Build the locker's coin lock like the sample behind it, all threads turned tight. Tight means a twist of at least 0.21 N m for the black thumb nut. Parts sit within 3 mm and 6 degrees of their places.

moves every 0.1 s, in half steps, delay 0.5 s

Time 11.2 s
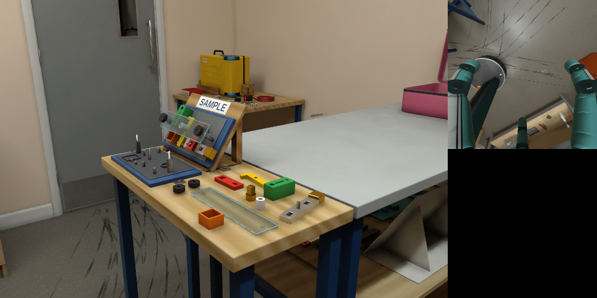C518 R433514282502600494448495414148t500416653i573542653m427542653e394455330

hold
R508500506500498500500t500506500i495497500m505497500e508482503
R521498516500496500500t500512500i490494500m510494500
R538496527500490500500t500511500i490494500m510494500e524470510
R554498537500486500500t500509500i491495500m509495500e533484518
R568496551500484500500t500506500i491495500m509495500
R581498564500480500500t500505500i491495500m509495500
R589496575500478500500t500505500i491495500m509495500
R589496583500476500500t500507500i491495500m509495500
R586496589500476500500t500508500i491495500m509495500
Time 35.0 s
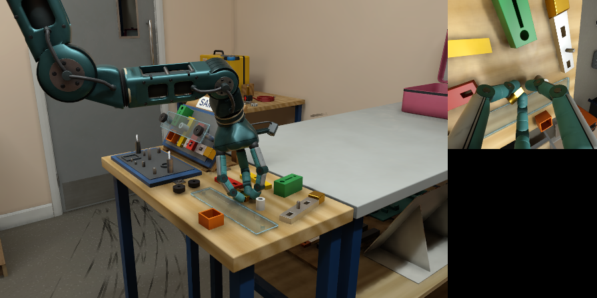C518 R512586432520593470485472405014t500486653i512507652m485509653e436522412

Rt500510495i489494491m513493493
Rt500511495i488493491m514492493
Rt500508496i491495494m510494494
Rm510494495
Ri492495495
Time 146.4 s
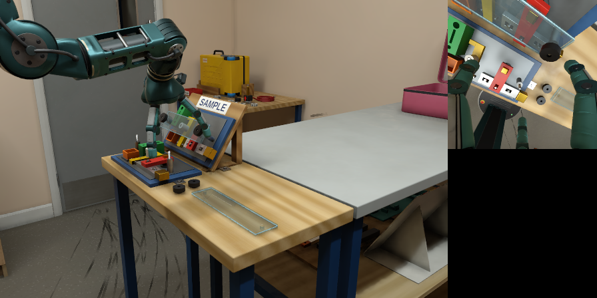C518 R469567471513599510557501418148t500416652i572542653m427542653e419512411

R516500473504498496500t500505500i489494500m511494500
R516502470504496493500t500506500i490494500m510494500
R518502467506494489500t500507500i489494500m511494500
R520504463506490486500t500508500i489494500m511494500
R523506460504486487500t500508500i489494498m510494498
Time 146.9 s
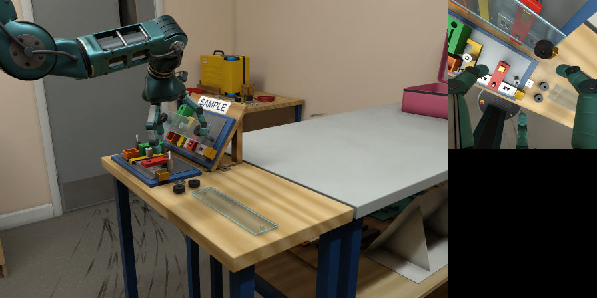C518 R470565469513599511557501418123t500430652i561535652m439535652e419513410

R525508455501484487500t500509500i490494493m510494493
R530510448497484489500t500509500i490494489m510494489
R532512445494482489500t500509500i490494487m510494487
R534512446492482492500t500512494i496498493m504498493
R532512448490482493500t500512490i497498495m503498495
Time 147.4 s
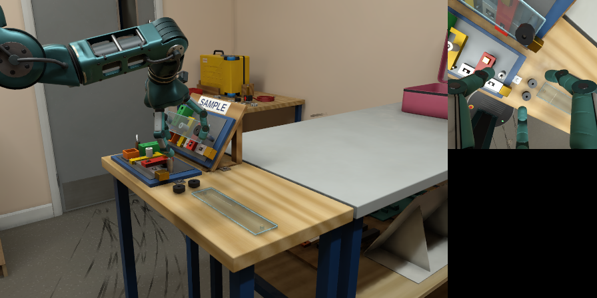C518 R476566460522596517562500421088t500442652i542525652m458525652e417515404

R531510449489484494500t500511487
R528510452490484496500t500509494i498499498m502499498
R527510456492486497500t500504501i495497497m505497497
R525510458493486496500t500497503i500500499m500500499
R524510459494486497500t500501496i501501501
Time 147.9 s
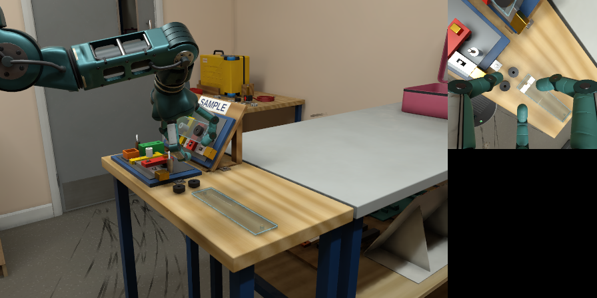C518 R484568446528594517573491433056t500458649i529516639m471517639e419515400

R521510462497488497500t500500496i500500501m500500501
R520512466500488497500t500500498i501501501m499501501
R518510470500488497500t500501498
R517510472501490496500t500502497
R513512476503492497500
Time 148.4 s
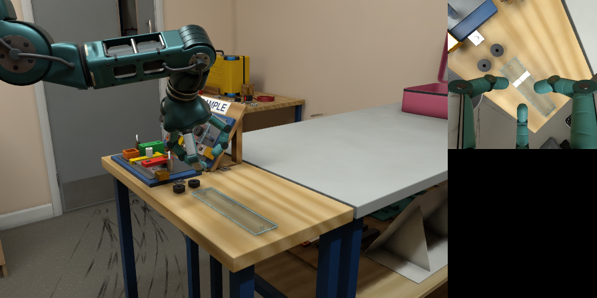C518 R491571434529594515582483445046t500466643i525515635m474515635e425513397

R511512477503494497500
R511512480
R510514484501498499500
R508514489
R506514492501500499500
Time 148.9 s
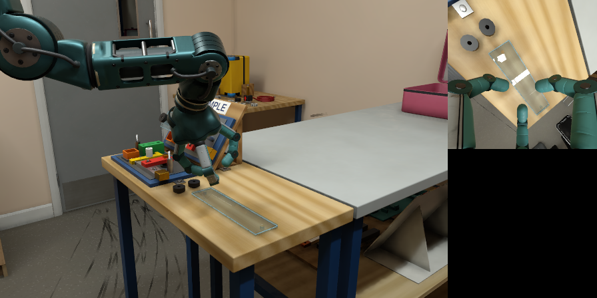C518 R496574425530594518586481453046t500468637i527516637m473516636e429511394

R503510494
R500508497
hold
R500502500
hold
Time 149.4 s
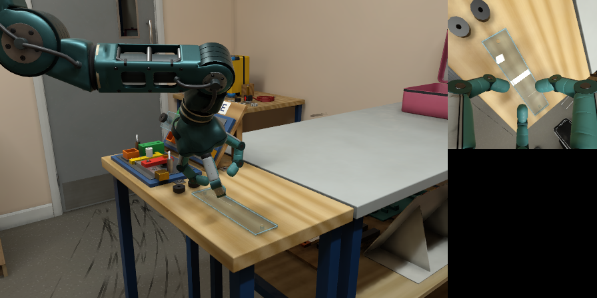C518 R499578421531593521588481455046t500469636i527516637m473516636e432509392

hold
Ri498499501
Ri500500501
Ri503502501
Ri504502501
Ri504502501
Ri502501501
Ri501501501
hold
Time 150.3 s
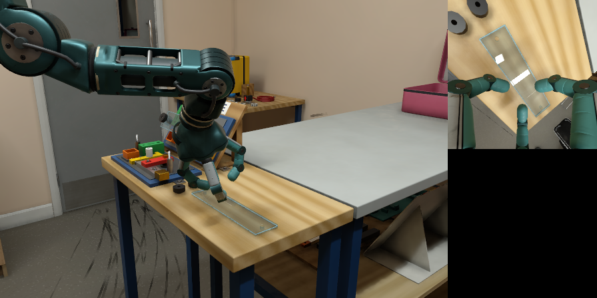C518 R499579421531593521587481455045t500469636i526515637m473516636e432509392

Ri501501501
hold
Ri501501501
hold
R500502500i503502504
R499510501
R497518503i504502503
R497526503i504502503
R499530501i504503503
R499530501i504502503
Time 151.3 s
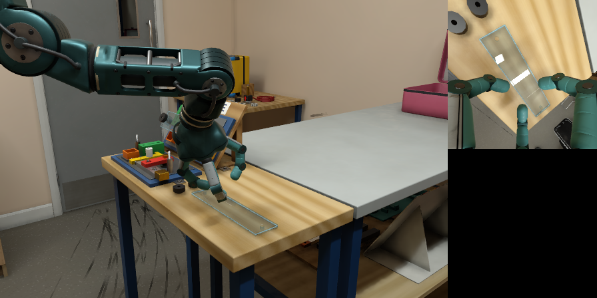C518 R499579421531593521587481455050t500469636i532518640m473516636e432509392

R499528499i504502503
R499522499i504503503
R500516500i504503502
R500512500i505503502
R500508500i505503502
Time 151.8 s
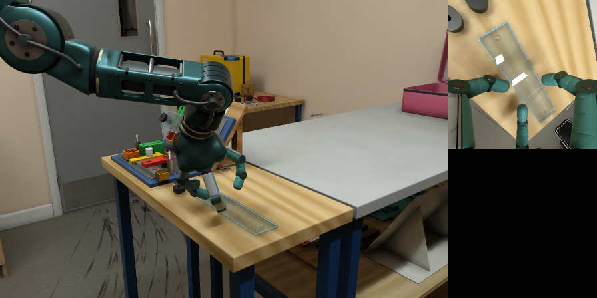C518 R498585421531593521587481455054t500469636i538522646m473516636e433508392

R500504500i505503502
Ri504503502
Ri504502502
hold
Ri490494500
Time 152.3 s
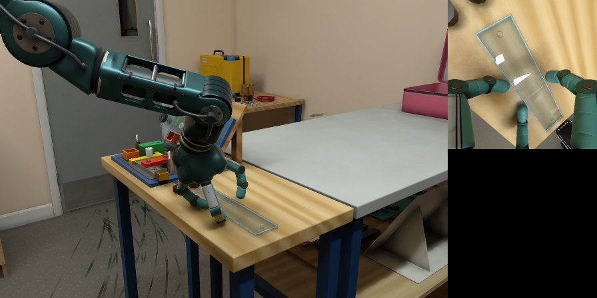C518 R498590421531593521587481455059t500469636i544525649m473516636e436506392

Ri486492500
Rt500498501i487492500
Ri489494500
Ri489494500
Ri489494500
Rt500500501i489494500
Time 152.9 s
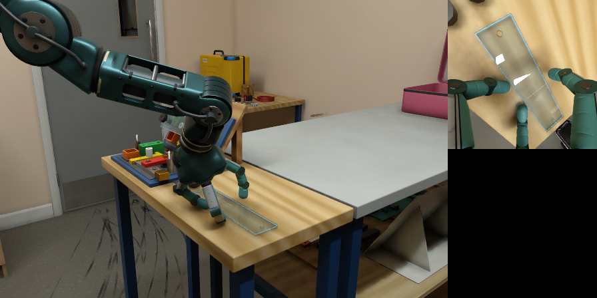C518 R498590421531593521587481455060t500470635i546527652m473516636e436506393

Ri488493499
hold
Ri489494498m501500500
hold
hold
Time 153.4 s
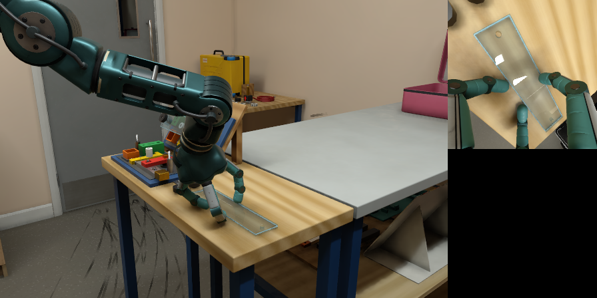C518 R499590421532592521587480455052t500468636i534520653m473516636e436506393

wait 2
R497498500
R496490499
R496478501500498503500
R496466507
R490460518500498497500
R480460531503498494500
R472462542504498490500
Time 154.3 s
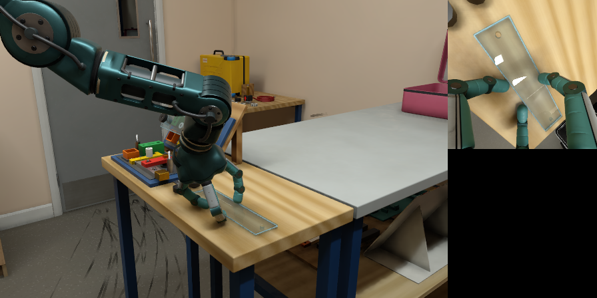C518 R498590421532592521587480455052t500469637i534519654m472516637e436506392

R468462552506500489500
R460464562507502487500
R456466566510504487500
R453472569510504490500
R452476571507502493500
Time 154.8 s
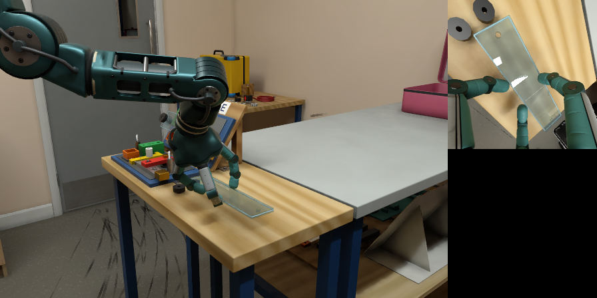C518 R496582425532592522588480456052t500469637i533519655m472516637e429511393

R452480571506502497500
R448484569
R448490569503500503500
R445494569503500503500
R445494569501500504500
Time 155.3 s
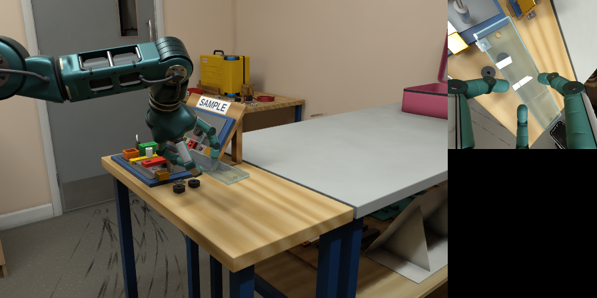C518 R486572441542587527584474453052t500469637i533519655m472516637e414518395

R443496568500500506500
R445498569497502508500
R448500566493502510500
R451500561493500510500
R455502554492498508500
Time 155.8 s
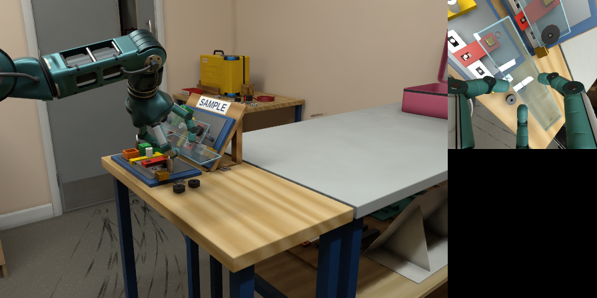C518 R472569460543586529584475451052t500469637i533519655m472516637e407520400

R463504545494498506500
R469504540496496504500
R475508528497494503500
R482508521
R490508513
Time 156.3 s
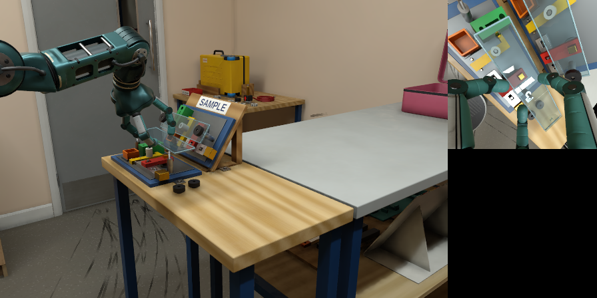C518 R458569477537590525585479451052t500469637i533519655m472516637e406519408

R496506507501498501500
hold
hold
hold
R499502499500500497500
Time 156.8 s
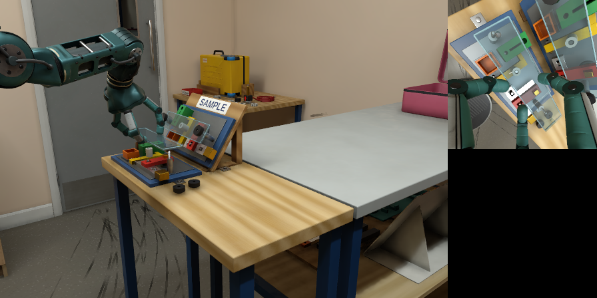C518 R450571487533592522587480454052t500469637i533519655m472516637e406516414

R497504500
R497506500
R499508499
R499508499
R500508500
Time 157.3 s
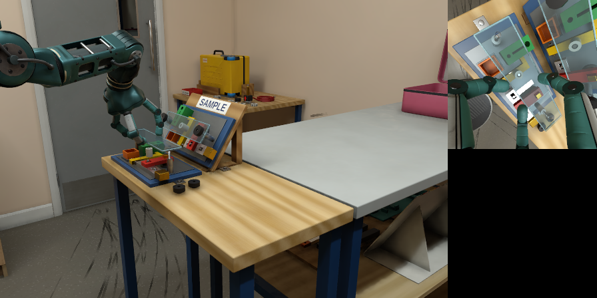C518 R450571488532592523587481455052t500469637i533519655m472516637e406516415

R500508500
R500510500
R499514499
R500516500
R500514500
